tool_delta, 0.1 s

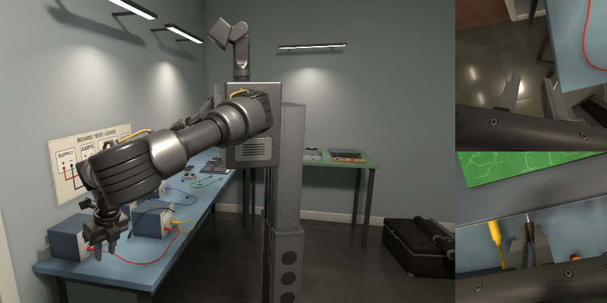R -431 586 1289, -28 96 7, 22 0 97, 11. L -364 464 708, -23 96 18, 61 0 79, 30. Base. Camera 630, 0 22 97, 100 1 0

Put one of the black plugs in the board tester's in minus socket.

R503500501500501500490 L501500501500500500500 B500500500
